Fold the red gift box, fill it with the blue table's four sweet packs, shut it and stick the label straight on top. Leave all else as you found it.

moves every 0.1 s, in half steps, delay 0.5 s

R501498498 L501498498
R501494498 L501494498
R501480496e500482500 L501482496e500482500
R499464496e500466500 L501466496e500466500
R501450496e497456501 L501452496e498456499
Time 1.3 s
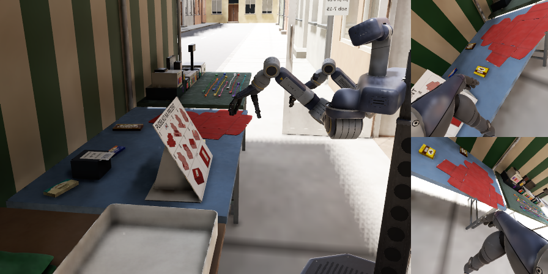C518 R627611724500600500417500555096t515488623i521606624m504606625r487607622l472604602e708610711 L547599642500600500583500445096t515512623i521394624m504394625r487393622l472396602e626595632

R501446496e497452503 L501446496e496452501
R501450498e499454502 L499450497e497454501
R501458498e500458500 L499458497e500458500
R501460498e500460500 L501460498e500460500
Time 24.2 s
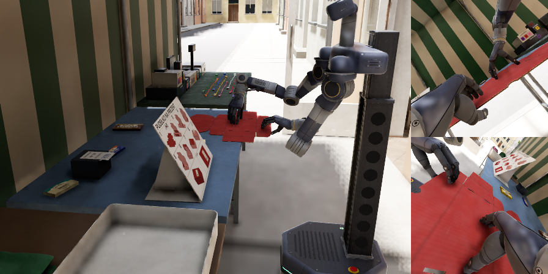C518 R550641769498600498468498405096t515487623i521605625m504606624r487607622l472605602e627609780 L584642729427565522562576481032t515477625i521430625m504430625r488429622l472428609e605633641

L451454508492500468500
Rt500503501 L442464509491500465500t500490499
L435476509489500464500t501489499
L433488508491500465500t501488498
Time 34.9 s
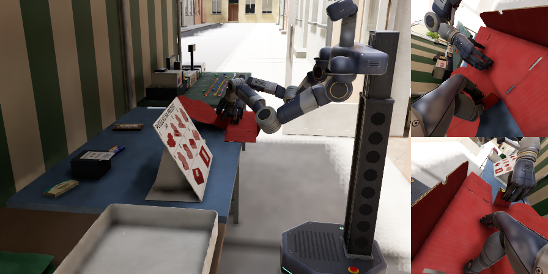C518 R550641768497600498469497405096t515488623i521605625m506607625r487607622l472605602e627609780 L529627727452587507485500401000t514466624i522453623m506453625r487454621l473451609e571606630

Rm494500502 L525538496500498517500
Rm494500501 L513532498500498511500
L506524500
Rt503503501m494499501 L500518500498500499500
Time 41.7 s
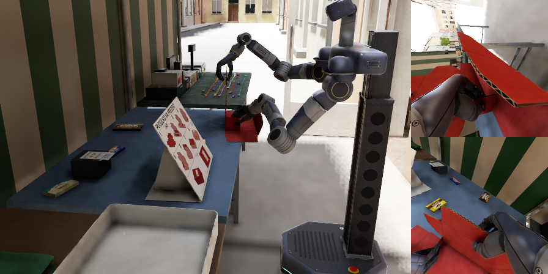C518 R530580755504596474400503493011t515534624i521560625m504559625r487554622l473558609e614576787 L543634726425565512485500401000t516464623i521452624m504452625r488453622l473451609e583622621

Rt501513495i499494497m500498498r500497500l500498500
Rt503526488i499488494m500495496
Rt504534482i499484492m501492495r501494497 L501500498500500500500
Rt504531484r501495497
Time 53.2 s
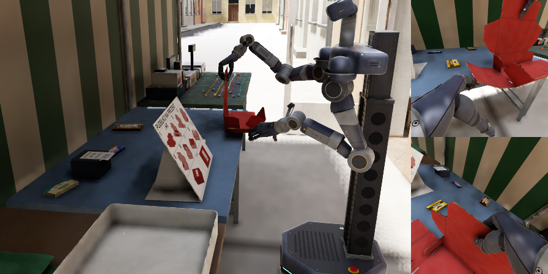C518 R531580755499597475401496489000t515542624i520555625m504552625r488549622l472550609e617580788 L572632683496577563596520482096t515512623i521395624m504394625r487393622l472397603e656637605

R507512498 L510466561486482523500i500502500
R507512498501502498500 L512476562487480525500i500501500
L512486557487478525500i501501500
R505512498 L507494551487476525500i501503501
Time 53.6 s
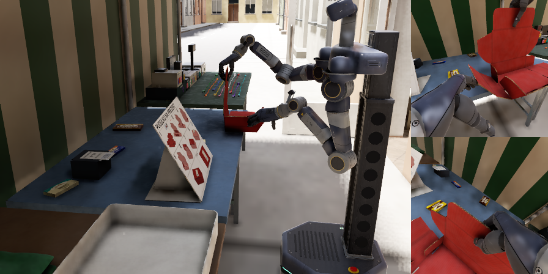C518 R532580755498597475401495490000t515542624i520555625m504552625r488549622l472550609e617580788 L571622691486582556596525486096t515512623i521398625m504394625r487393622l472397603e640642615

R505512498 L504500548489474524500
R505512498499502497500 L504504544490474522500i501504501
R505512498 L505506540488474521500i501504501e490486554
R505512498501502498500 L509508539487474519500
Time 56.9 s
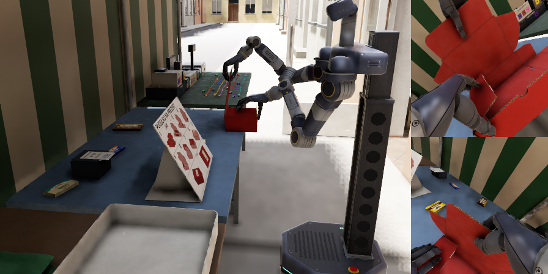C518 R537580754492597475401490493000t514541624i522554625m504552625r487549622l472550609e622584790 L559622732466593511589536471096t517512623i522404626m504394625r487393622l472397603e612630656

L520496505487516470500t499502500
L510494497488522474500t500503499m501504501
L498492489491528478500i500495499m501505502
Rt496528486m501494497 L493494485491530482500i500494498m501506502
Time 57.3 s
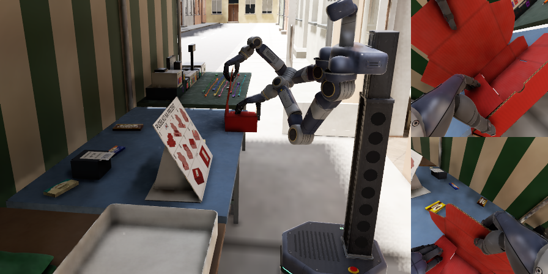C518 R537581754491596475401489494000t514541624i523554625m503552625r487549622l472550609e623585790 L560624732481598507593520469096t516509624i522400626m504392625r487393622l472397603e611627659

L491498484492532487500i500495498
L489500483494534492500i500497499m501505501
L489500483496534494500
L489502483496534494500m500504500
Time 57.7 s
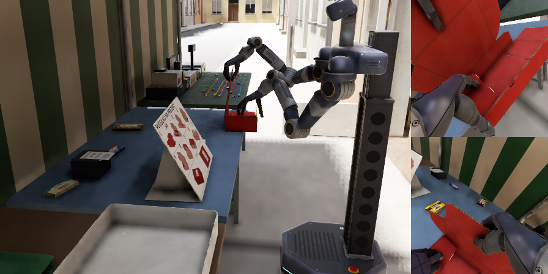C518 R537581754491596475401489494000t515541624i523554625m504552625r487549622l472550609e623585790 L563622732500600499588500453096t515512623i521400626m504391625r487393622l472397603e607622664

L489502483496536494500
L491502484495536496500m500502500
L491502484495534496500
L491502484495530496500
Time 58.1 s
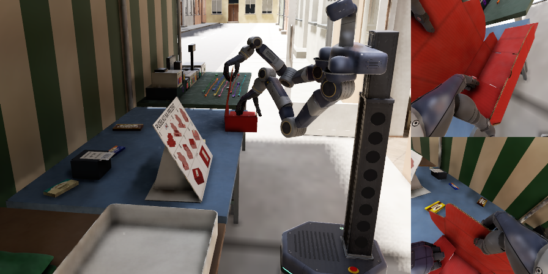C518 R537581754491596475401489494000t515541624i523554625m504552625r487549622l472550609e623585790 L560621728505600494571492430096t516512623i521394624m504394626r487393622l472397603e603620663

L495502490497518497500
Lm500502501
Rt497528486m500493496r501495498
hold
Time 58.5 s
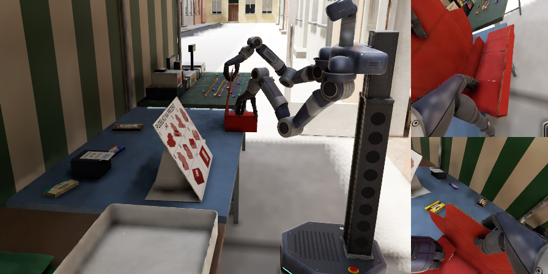C518 R537581754491596475401489494000t515541624i523554625m504552625r487549622l472550609e623585790 L558621725506599490553488416096t516512623i521394624m504395625r487393622l472397603e599619661

hold
L492506497498514499500t499492501i500509501m500506500r500505500l500504502
L484508498498530499500t499492502m500505500
L482508498500536500500i500507500m500505500r500505500l500504502
L484506497500536500500t500497501i500506500m500506500r500505500l500505502
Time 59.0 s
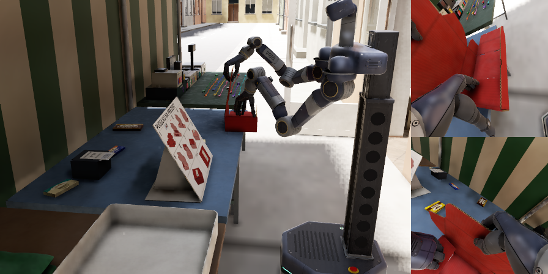C518 R537581754491596475401489494000t515541624i523554625m504552625r487549622l472550609e623585790 L558621725506599488546487412096t516512623i521394624m504394625r487393622l472397603e597618661

L484506497498536499500i500506500m500506500r500505500l500505502
L484506498498536499500i500507500m500506500r500505500l500506502
L485504499500536500500t500506499i500506501m500506501r500505500l499505501
L488504498500532500500i500506500m500506500r500505500l499503500
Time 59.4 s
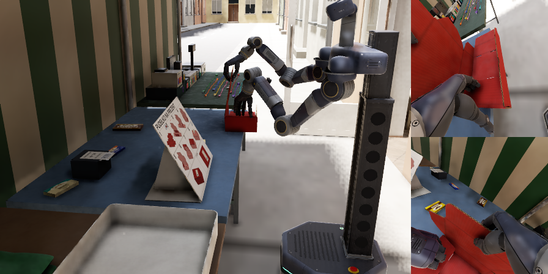C518 R537581754491596475401489494000t515541624i523554625m504552624r487549622l472550609e623585790 L555622725503599487526487404087t515504625i521404625m504401625r487399622l473404606e595617660

Ri496482491m501494497r502496498 L494506500498520499500i500505500m500506500r500505500l499500499
L497506503m500505500r500505500l499497498
L499504502i500505500m500505500r500505500l499497498
Rt497528486i494483492 L501504503i500505500m500505500r500505500l499496498
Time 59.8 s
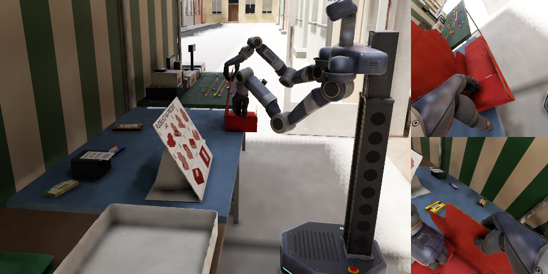C518 R537581754491596475401489494000t515541624i523554625m504552624r487549622l472550609e623585790 L552622725500599487501487401081t515505625i521412625m504407625r488405622l473414610e590613660

L501504503i500505500m500505500r500505500l499492498
L501504504i500505500m500505500r500505500
L501504504i500505500m500505500r500505500
L501506503i500505500m500505500r500505500
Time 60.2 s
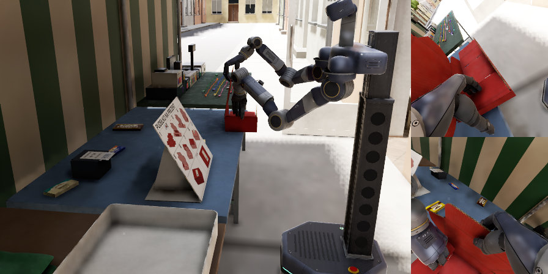C518 R537581755491596475401489494000t516541624i526554625m505552624r488549621l472550609e623585790 L551623726499599486492486401079t515509624i521416625m504413625r488412622l473418611e589611661

L501512496504502499500i500505500m500504500r500505500
L501520490508504501500i500505500m500504500r500505500
L501526485511504500500i500505500m500504500r500505500
L500526483511504500500i500505500m500504500r500505500
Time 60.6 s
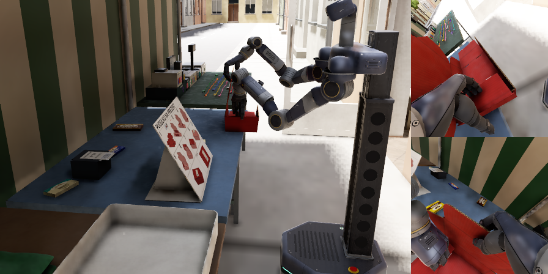C518 R537581755491597475401489494000t517540624i528553625m505551624r488548621l472550609e623585790 L551624727499599486493486401073t515509624i521422625m504419625r488418622l472410609e589611661

Rt496530485i492482491r501495498 L498526482509502499500t500498500i499500500m500499500r500506500
L500524483509502499500t500491502i500503499m501500500
L498522487509500499500
Rt498528486i499480490 L499520491t500493501i500504500m500502500
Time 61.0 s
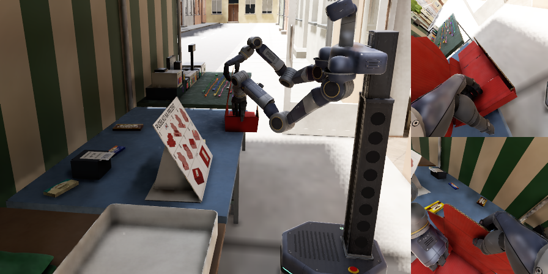C518 R537581755491597475401489494000t517540624i528553625m505551624r488548621l472550609e623585790 L551628726499600492490492401068t515509624i521427625m504424625r488424622l472410609e591615659

L498516493503500499500
L499512496
Lt500497500i500504499m500502500r500501500
Lt500496500i500505499m500502500
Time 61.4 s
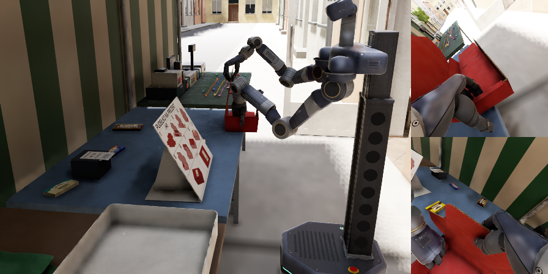C518 R537581754491597475401489493000t515541624i519554625m505552625r488549622l472550609e623585790 L550632724499600499489499401060t515502626i521429625m505425625r488430622l472410609e593620655

Lt500495500i500505499m500502500r500501500
Lt500495500i500506499m500502500r500502500
Lt500494500i500507499m500503500
Lt500494500i500508499m500503500
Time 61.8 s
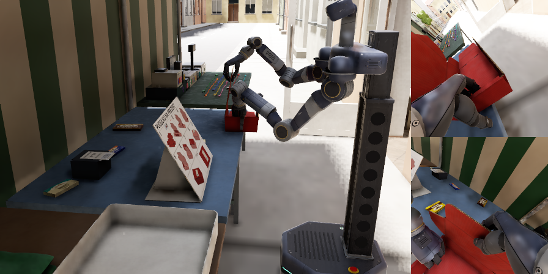C518 R537581754491596475401489493000t515541624i522554625m505552624r488549622l472550609e623585790 L550635723500600500489500401054t515498626i521430625m504427625r488430622l472410609e594621654

Lt501493499i500509498m500504499r500502499
L499500496t501492499i500510498m500505499
Lt501486497i499518497m500512499l500501500
Lt500487497i499519497m500512499r500501500
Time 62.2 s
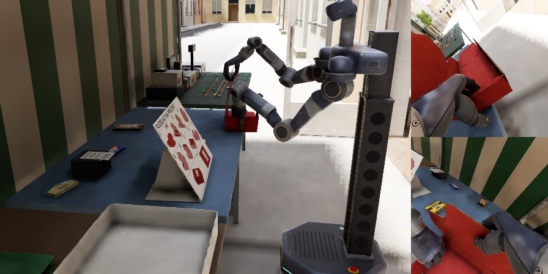C518 R537581754491596475401489493000t515541624i522554625m505552624r488549622l472550609e623585790 L550635723500600500489500401045t515491626i521432625m504430625r488432622l472410609e594621654

Lt500487497i499520496m500513498l500501500
Lt500489497i499520495m500513497l500502500
Lt501489497i499519494r500501500
Lt501487497i499519494l500502500
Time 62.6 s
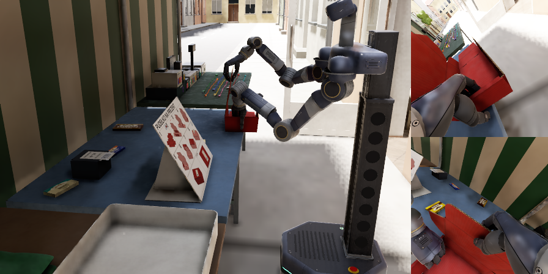C518 R537581754491596475401489493000t515541624i522554625m505552624r488549622l472550609e623585790 L550635724500600501489501401030t516480625i521436625m504435625r488434621l472410609e594621654

Lt501486496r500501500
Lt501484495i499518493m501509496r500502500l500502500
Lt502483495
Lt502482495i499518492m501509496r500502500l500502500
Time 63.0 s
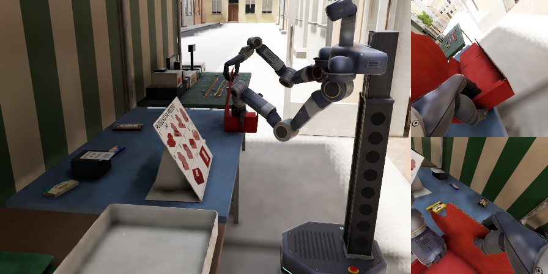C518 R537581753491596475401489493000t516541624i522554625m505552624r488549622l472550609e623585790 L550634724500600501489501401016t516474623i521443627m503442626r488434621l472413609e594621654

Lt502482494i499518492r500502500l500502500
Lt502481494
Lt502477492i497521492m501512497r500502500l500502500
Lt501478492r500502500
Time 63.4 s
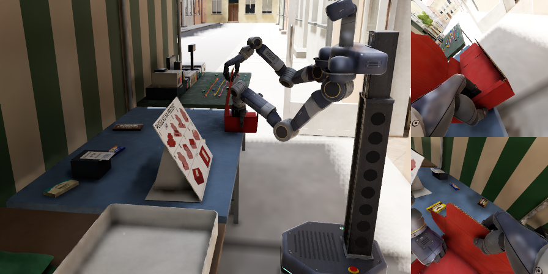C518 R537581753491596475401489493000t516541624i522554625m505552624r488549622l472550609e623585790 L550634724500600501489501401013t516473623i521445627m503444626r488436621l472415609e594621654

Lt502476491i497520491m501511497r500502499l500502500
L501500498t502474490i497519491m502511496r500502499l500502500
Ll500502500
Lt503473489m501510495l500502500
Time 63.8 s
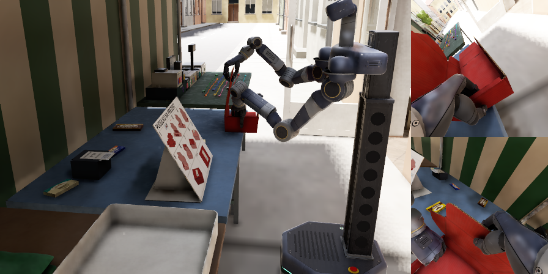C518 R537581753491596475401489493000t516541624i522554625m505552624r488549622l472550609e623585790 L550635723500600501489501401004t517469622i522450625m504449625r488439621l472418609e594621654

hold
Lt502478492i498514493m498509495l500501500
R502510505 Lt501491498i499506498m500503499
R504508506501504498500 L501500498t500501500i499500500m501500500r500499500l500498500
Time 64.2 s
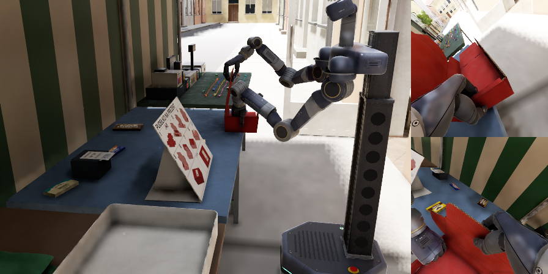C518 R537581753491596475401489493000t516541624i522554625m505552624r488549622l472550609e623585790 L550635723500600501489501401004t516470623i521451625m507451627r488441620l472420609e594621654

L501490498t500502500i499499500m502499500r500498500l500497500
L503476499t500503500i500498501m502497500r500496500l500495500
L503460499t500504500i500497500m501497499r500495500l500496500
R503508503 L503448499500502500500t499511501i501479501m501483499r500489501l501493500
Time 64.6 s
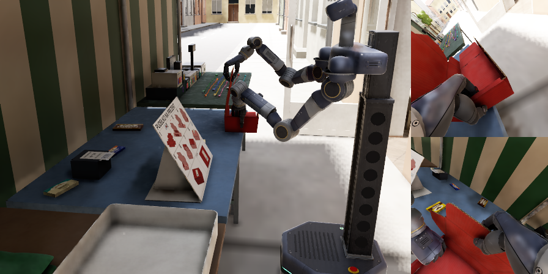C518 R537581753491596475401489493000t516541624i522554625m505552624r488549622l472550609e623585790 L550635723500600501489501401004t516470623i522451625m505450627r488441620l472422609e594621654

L501444498t499511501i500475498m499478501r500488501l501493499
L500446494500502500500t499506501i499481497m498486499r500492501l501497500
L500460477t500500501i499494498m497496498r500499501l499500500
L499476461t500496500i500501500l499502500
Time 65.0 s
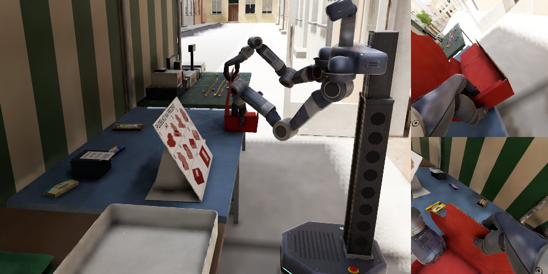C518 R538581754491596475401489494000t516541624i522554625m505552624r488549622l472550609e623585790 L550630723500600500489500401011t516473623i521448626m508447627r488437620l472417609e593619655

L499496466t500496500i500503501l500504500
Rt498527487m500495498r500494496 L500510477m499500500l500504499
L500518487l500504499
L499518496l500507499
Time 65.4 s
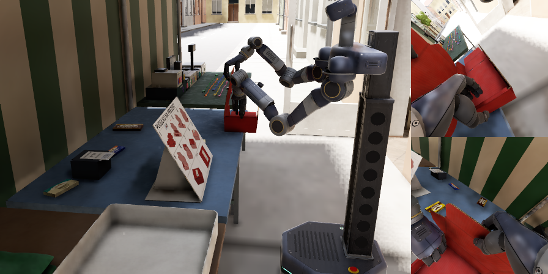C518 R538581754491596475401489495000t516541624i522554625m505552624r488549622l472550609e623585790 L550619721500600500488500401040t515482624i521426624m506428626r488426621l473410609e589615656

L501522498l499503500
L501530498l499505500
hold
L499530496l500503499
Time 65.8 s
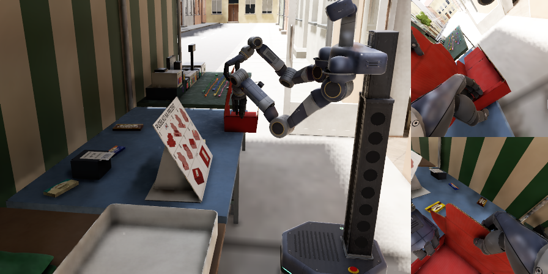C518 R538581754491596475401489495000t516541624i522554625m504552625r487548621l472550609e623585790 L550620716500600501488501401035t515478624i521429625m504429625r488428622l473419610e589617654

Li501498502m500499501
Li501497502m500498501
hold
hold
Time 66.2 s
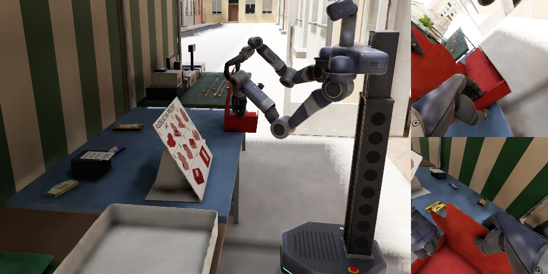C518 R538581754491596475401489495000t516541624i522554625m504552625r487548621l472550609e623585790 L550620716499600503488503401034t515478624i521430624m504429625r488428622l472425610e590618653

Li500496501
hold
Lm500498501
R486510504501500492500 L500516494t500504500i500490501m500493501r500495500l500495500
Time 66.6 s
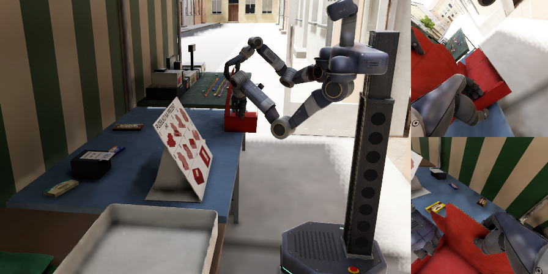C518 R538581754491596475401489495000t516541624i522554625m504552625r487548621l472550609e623585790 L550620716500600504488504401034t515478624i521430625m504429625r488428622l472426609e590618653

R461512508500502481500 L501494490i500489501m499492501
R457514508498502480500 L498480482495492496500i500490501m500493501
R479516505500502489500 L495476473499480491500i500498500m500498500
R499516502 L494484462499472485500i500504499m500502499
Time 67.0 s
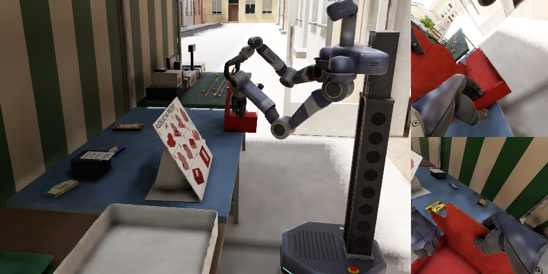C518 R538581754491596475401489495000t516541624i522554625m504552625r487548621l472550609e623585790 L550620716500600504488504401034t515478624i521429625m504429625r488428622l472426609e590618653

L496488458500470483500
L493488459502470484500i500503500m500502500
Rt497527487i498479490 L491490459502470482500
L488490462502470482500i500501500
